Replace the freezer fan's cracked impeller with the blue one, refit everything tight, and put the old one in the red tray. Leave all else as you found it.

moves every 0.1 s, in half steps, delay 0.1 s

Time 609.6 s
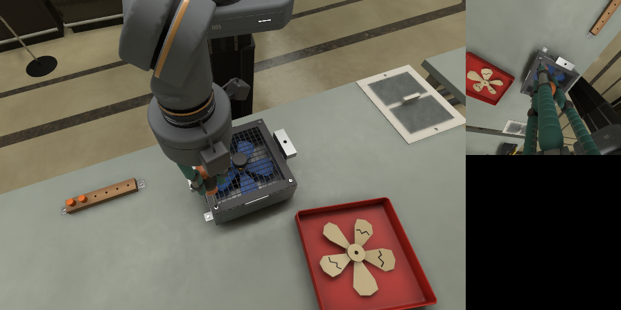C559 R484611304500600499403500522030e475520360

R501502501501616499500
R503502500501616501500
R503502500501616501500
R501502501501616499500e499502499
R500502500501608499500
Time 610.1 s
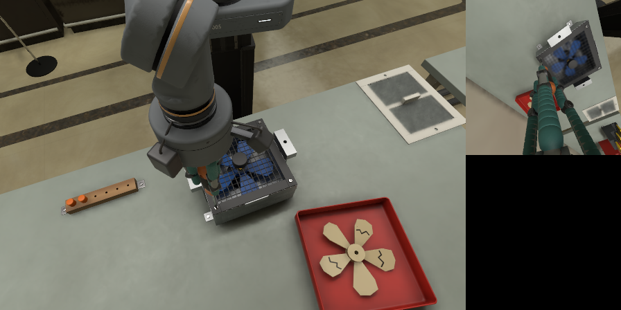C559 R485611303499600500474500596030e476519359

R500502500501568499500
hold
R501502501501504501500
hold
hold
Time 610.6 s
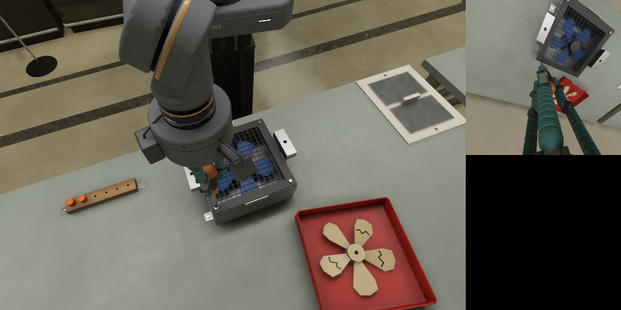C559 R485611303499600500504500600030e476519359

R500502500501544499500
R500502500501588499500
R500502500500606500500
R500502500501600501500
R500502500503564500500
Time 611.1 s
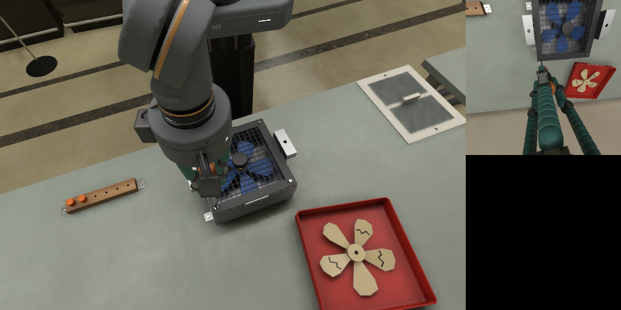C559 R485611303500600500567501575030e477519359

hold
hold
R501502501500502500500
hold
R500502500
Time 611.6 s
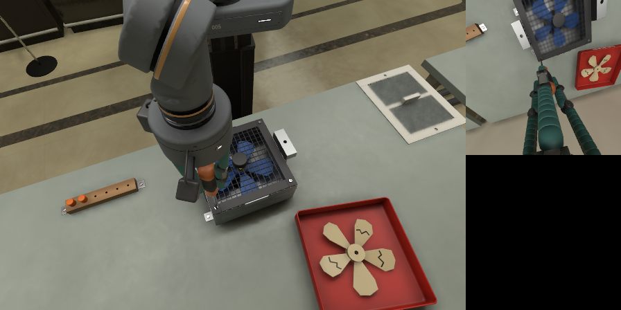C559 R485611303499600500574501567030e477519359

R500502500501504499500
R500502500501530499500e493506499
R500502500501558499500
R500502500501572499500
R500502500501570499500
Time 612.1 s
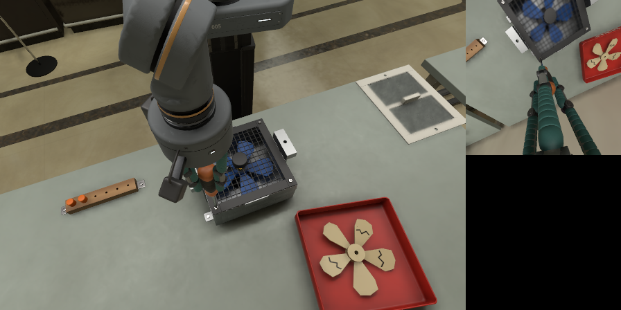C559 R485611303500600500592500538030e476519358

R500502500500546500500
hold
R500502500501506499500
hold
hold
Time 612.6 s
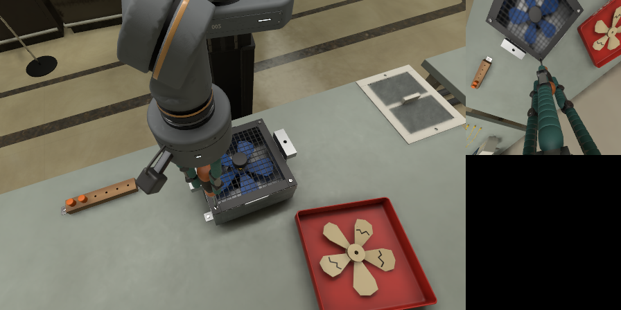C559 R485611303500600500598500519030e476519358

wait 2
R500500500
R500496500
R499482504500498500500
R496464510500490500500
R485450524500466500500
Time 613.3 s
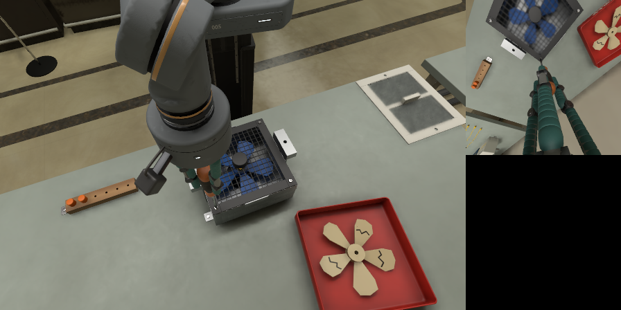C559 R484609303500600500598500520030e476517360

R474452539500442500500
R464468555501416501500
R455486568501398501500
R452496573503390500500
R452498573503390500500
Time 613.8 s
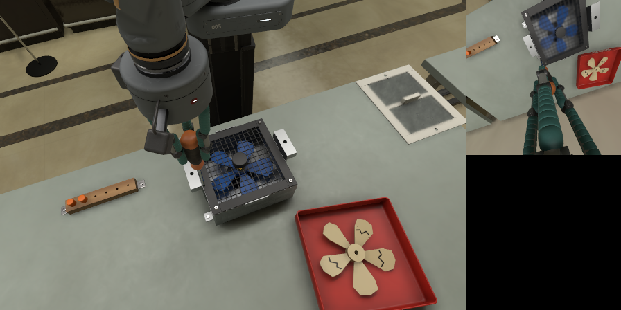C559 R476600317499600499562501578030e468509375

R455500570503396500500
R460502565503404500500
R470504549500428500500
R481504529500454500500e481500526
R492502512503478500500
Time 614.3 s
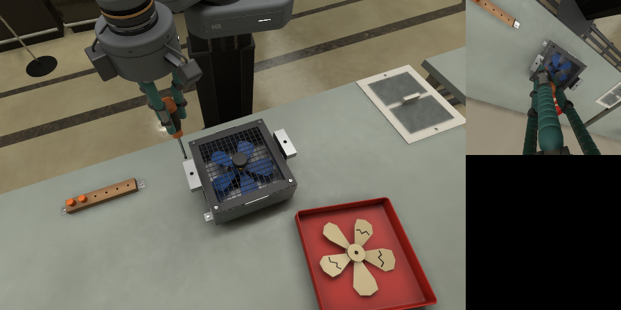C559 R466601333500600499485501599030e461506388

R497502503
R501500499500500500500
hold
hold
R500500500500498500500
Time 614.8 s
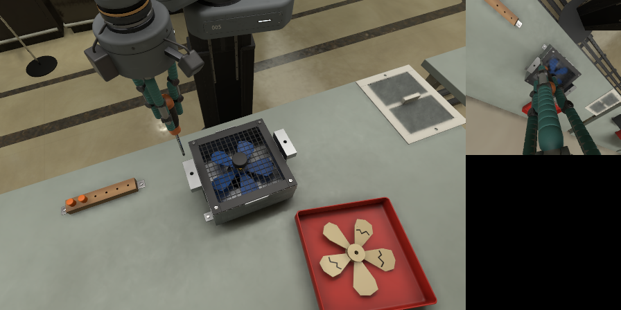C559 R465601334500600500479500598030e461506388

hold
hold
R500500503500486500500
R500500506500466500500
R500500508500436500500
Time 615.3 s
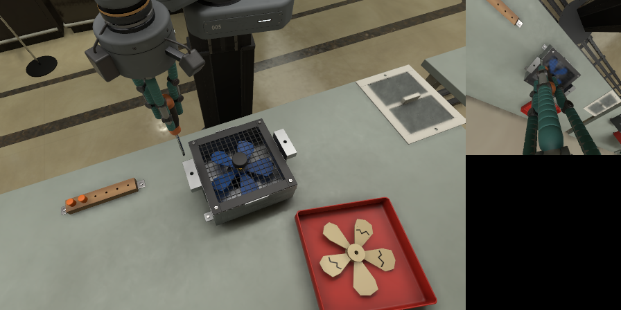C559 R465601334500600500471500596030e461506389

R502500513500412500500
R503500514500398500500
R502500516501392499500
R502500516501388499500
R503502514501388499500
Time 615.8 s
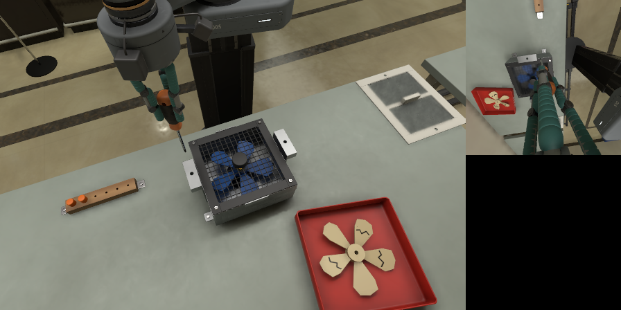C559 R466601338500600500404500529030e460505392

R503502514500388500500
R503500514500388500500
R502500513500388500500
R502500513500388500500
R503502514500386500500
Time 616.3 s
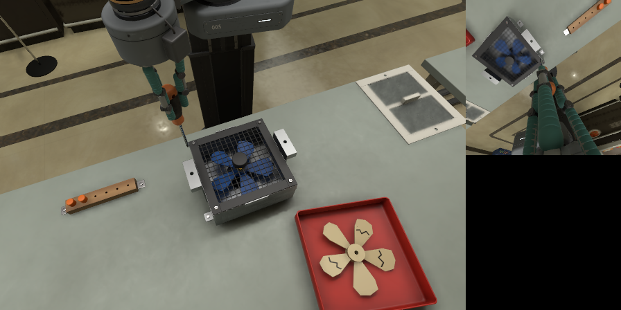C559 R467602341500600500420500441030e459505395

R505502515501386501500
R506500514501388501500
R505500513500388500500
R503500514500388500500
R502500516500388500500
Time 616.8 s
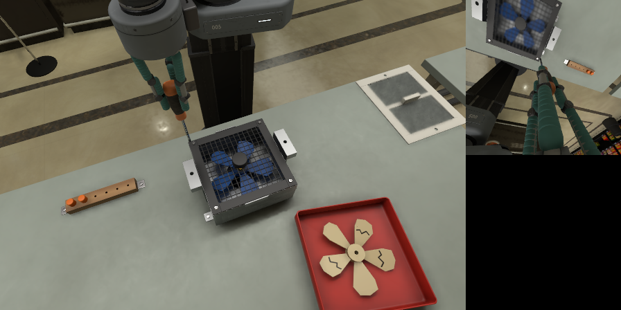C559 R468602345500600500511500401030e459504398

R503500514500392500500
R505502513500402500500
R503502508500426500500
R503500506500450500500
R502498504500476500500
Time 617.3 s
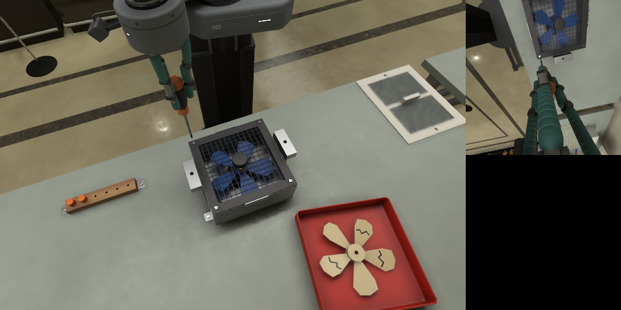C559 R468602348500600500582500442030e459504401

R501500501500492500500
R500500500
hold
hold
hold
hold
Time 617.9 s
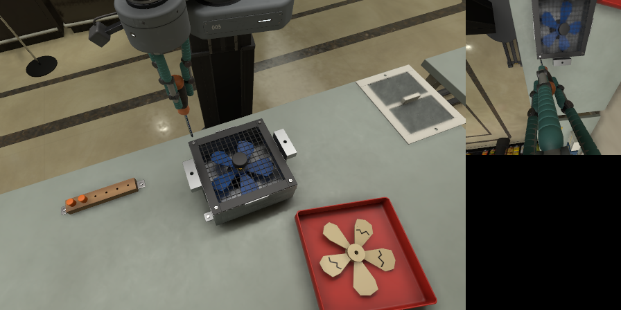C559 R469602348500600500586500448030e459504401

R499512499
R499522499
R499526499
R499524499
R499520501
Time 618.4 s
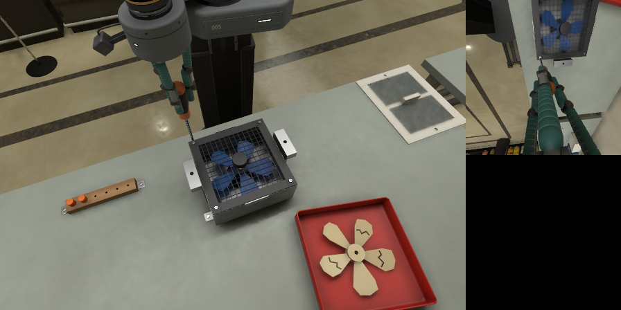C559 R468607348500600500586500448030e459504398

R501514501e497508494
R500510500
R499506501
R500504500
hold
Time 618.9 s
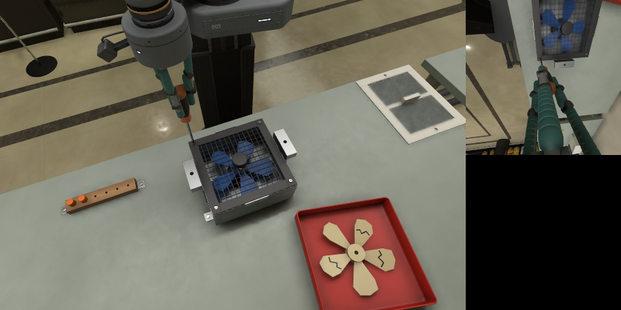C559 R468610348500600500586500448030e458505398

hold
R499504499500548500500
R499504499501596499500
R499504499501616499500
R500504500500616500500
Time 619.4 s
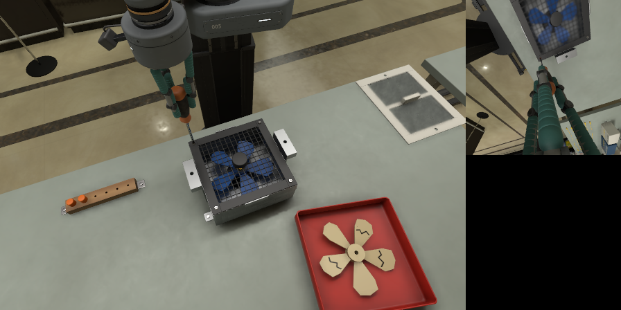C559 R468610348500600500546500411030e459505397

R499504501500616500500
R499504501500618500500
R500504500500618500500
R500504500501618499500
R500504500501618499500e496504502
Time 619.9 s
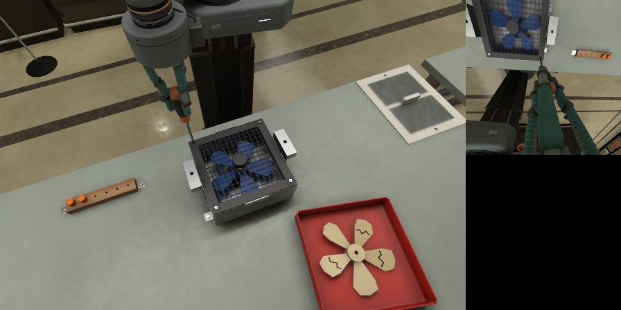C559 R468610348500600500443500418030e459505397

R499504501500618500500
R500504503499618499500
R499504501499618499500
R501504499500618500500
R501504499501618499500
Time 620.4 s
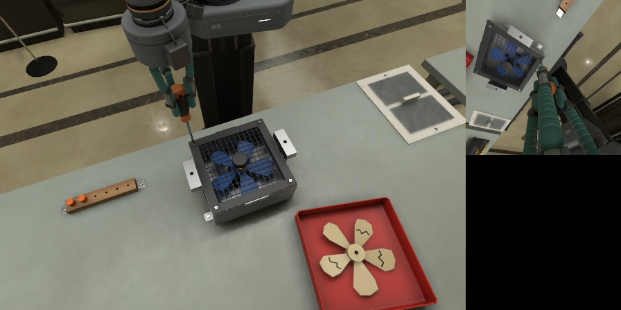C559 R468610349500600500401500512030e459505398

R500504500500616500500
R500504500500618500500
R500504500500618500500
R500504500500618500500
R500504500500618500500e497502500
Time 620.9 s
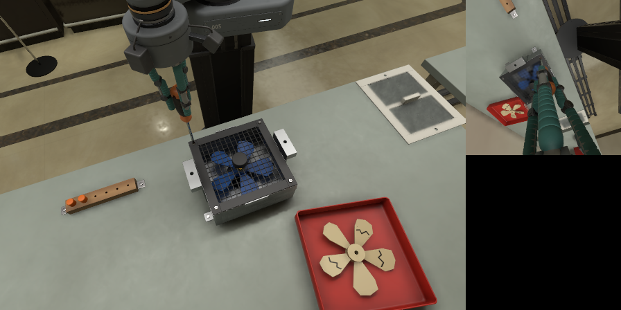C559 R468610349500600500463500593030e460504397

R500504500500618500500
R500502500500618500500
R501502499500618500500
R500502497500616500500
R499502499500616500500
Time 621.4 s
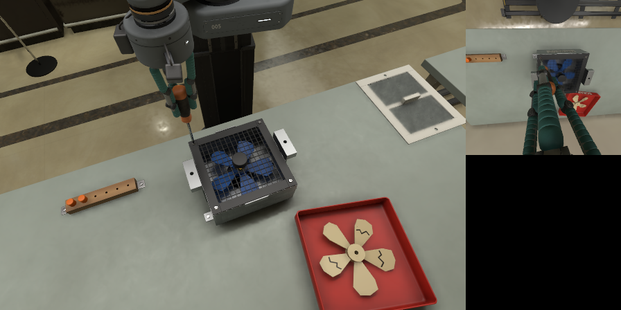C559 R469610348499600500565500576030e460504397

R499502499500616500500
R499502499500608500500
R501502499500568500500
R500502500500526500500
hold
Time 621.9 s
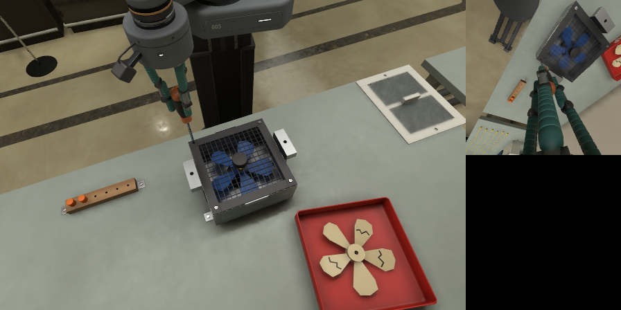C559 R469610348500600500599500512030e461503396

hold
R500498500
R500496500500490500500
R500496500500450500500
R500498500500408500500
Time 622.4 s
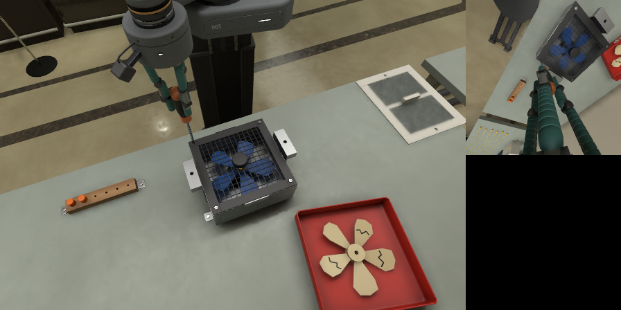C559 R468610348500600500596500527030e460503397

R500500500500386500500
R500500500500382500500
R500500500499382501500
R501498501499382501500
R501498501500382500500
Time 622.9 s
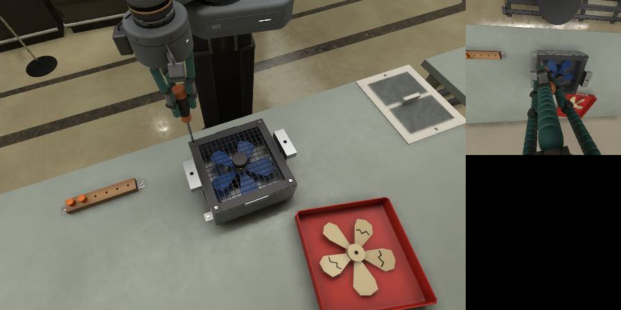C559 R469610348499600500522501597030e460504397

R499500501500382500500e492506503
R497500500500382500500
R499500501500382500500
R500500500500382500500
R500500500500382500500
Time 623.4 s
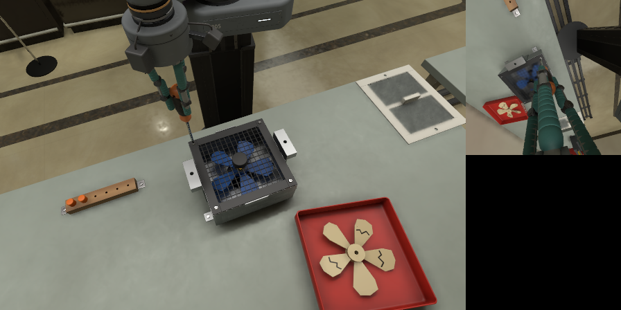C559 R468610349500600499424500565030e459504398

R499500499500382500500
R499500499500382500500
R500500500500382500500
R500500500500380500500
R500500500500382500500
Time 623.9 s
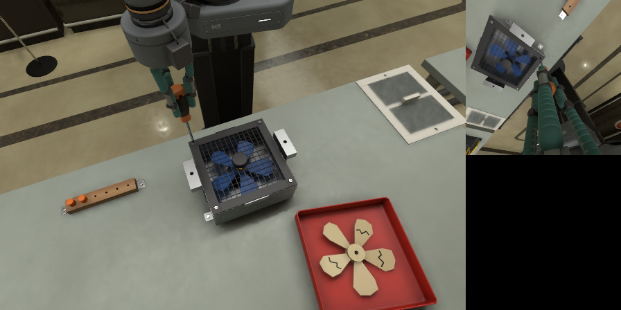C559 R468610348501600500408500461030e459504398

R500500500500382500500
R500500500500382500500
R501500499500382500500
R501500499500382500500
R501500499499380501500e497506503
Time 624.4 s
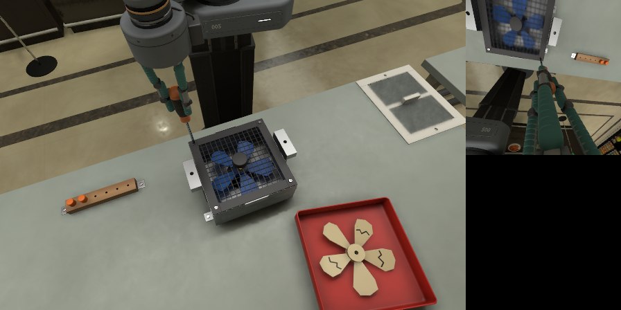C559 R468610348501600501492501400030e459505397

R500504500499380501500
R500506500499398499500
R500506500500480500500
R500506500500566500500
R500504500501610499500
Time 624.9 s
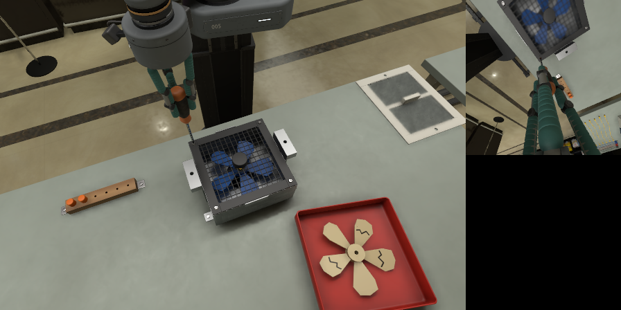C559 R468610348500600500533500406030e458505397

R500504500501620499500
R500504500501622499500
R500504500500620500500
R500504500500620500500
R500504500499620499500
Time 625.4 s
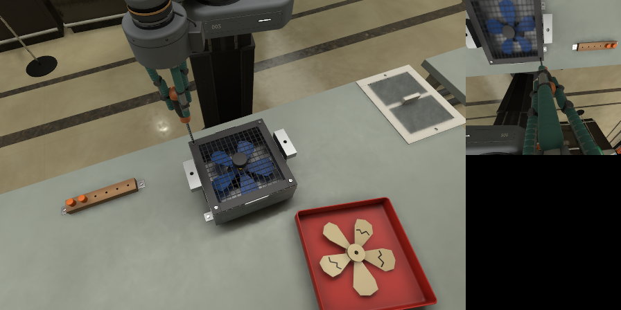C559 R468610348500600500431500427030e459505397

R499504501499622499500e496504504
R500504500499622499500
R500504500500620497500
R500504500501620499500
R501504499500620500500
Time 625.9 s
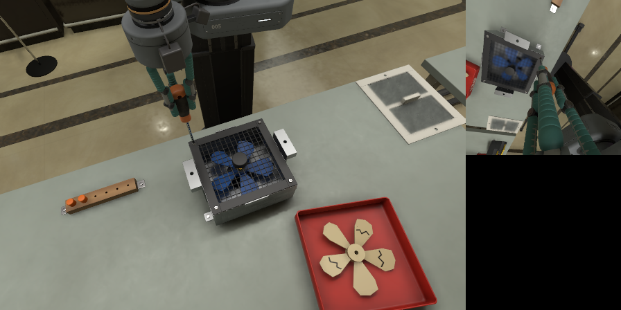C559 R468610348500600500404500528030e459505397

R501504499500622500500
R500504500500622500500
R500504500499620499500
R500504500500620500500
R501504499500620500500
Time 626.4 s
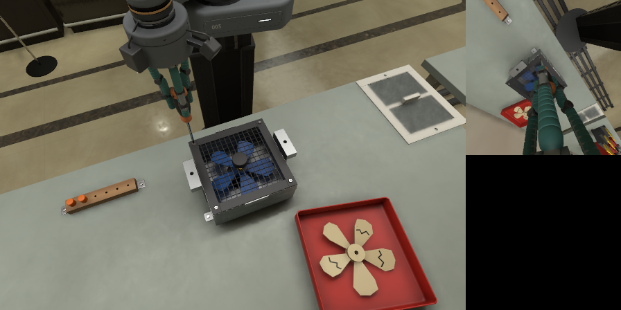C559 R468610349500600500481500598030e460504397

R501504499500622500500e499504499
R499504499500622500500
R497504500499620499500
R499504499500620500500
R500504497501622499500
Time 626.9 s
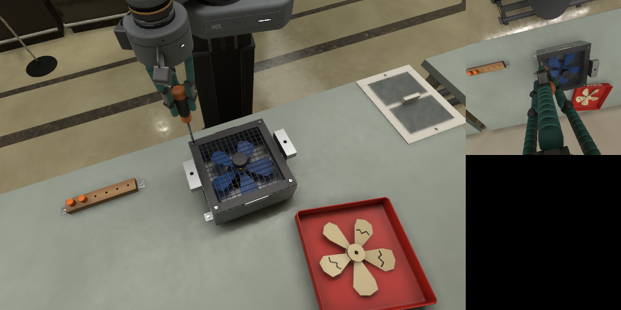C559 R468610348500600500579500561030e460504397

R500504497500614500500
R500504500500572500500
hold
R500504500500506500500
hold
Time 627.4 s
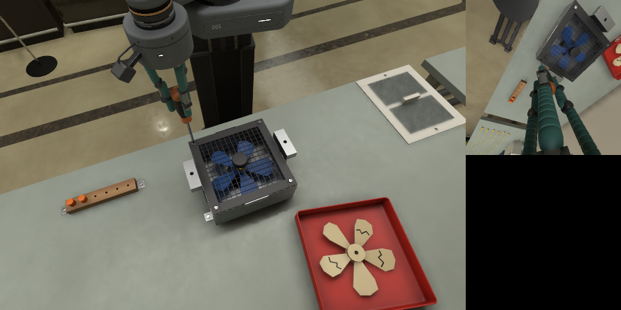C559 R468610348500600500599500512030e460504396

hold
R500500500
R500498500500492500500
R500496500500452500500
R500496500500408500500
R499498501500386500500
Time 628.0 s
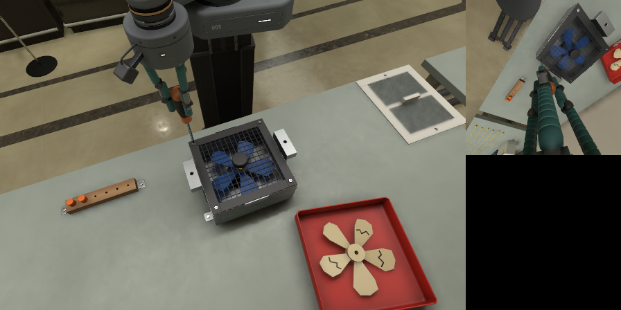C559 R469610348500600500593500536030e460504397

R500500500500382500500
R500500500500382500500
R500500500500382500500
R499500501500382500500
R499500501500382500500
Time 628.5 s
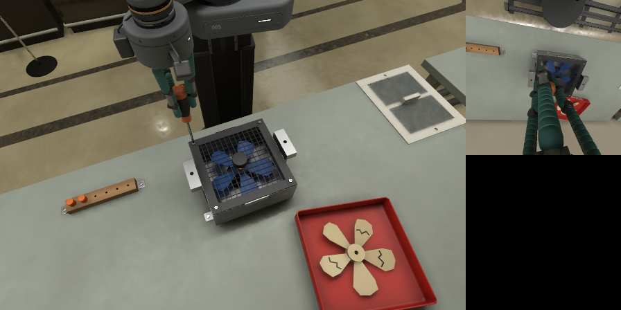C559 R468610348500600500512500599030e460504397

R500500500500382500500
R500500500500382500500
R500500500500380500500
R500500500500382500500
R499498501500382500500e493506504
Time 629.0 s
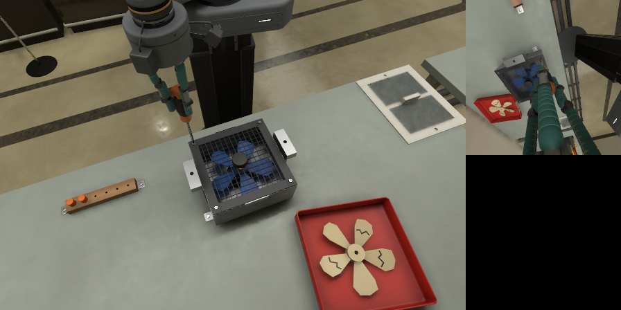C559 R468610348500600500417500556030e459504397

R499500501500382500500
R499500501500380500500
R500500497500380500500
R500500497500382500500
R499500499500382500500
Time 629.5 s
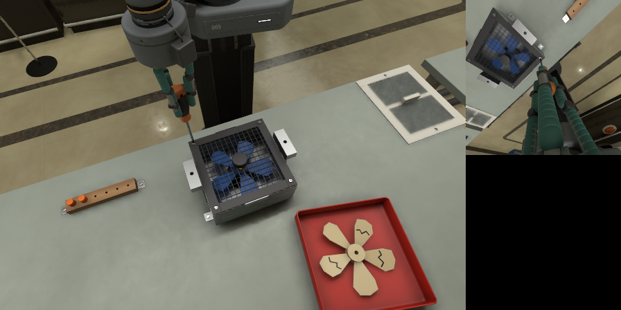C559 R468610348500600500413500451030e459505398

R500500500500382500500
R500500500500382500500
R501498499500382500500
R501500499500382500500
R501504499499380501500
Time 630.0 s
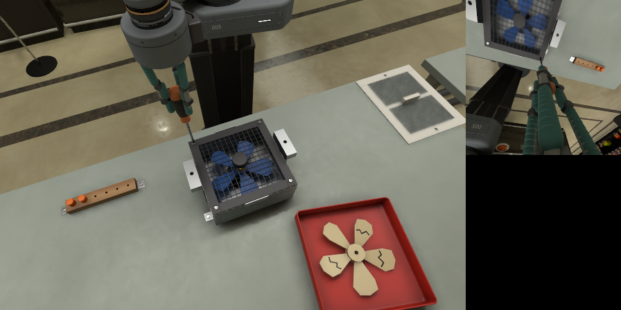C559 R468610348501600500503500400030e459505397

R500506500499396501500
R500506500500478500500
R500506500500568500500
R500506500500612500500
R499504501500618500500e496504502
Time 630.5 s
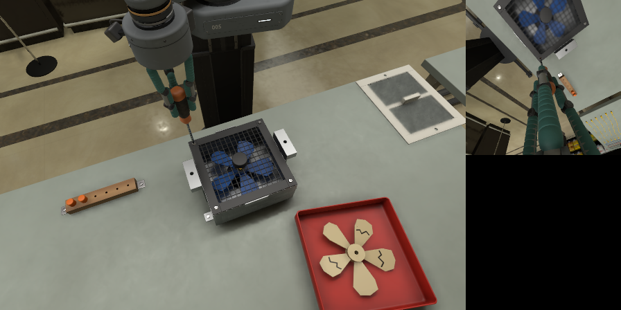C559 R468610348500600500511500401030e459505397

R499504501501620499500
R499504501500622497500
R499504501500622500500
R500504500500620500500
R500504500500620500500
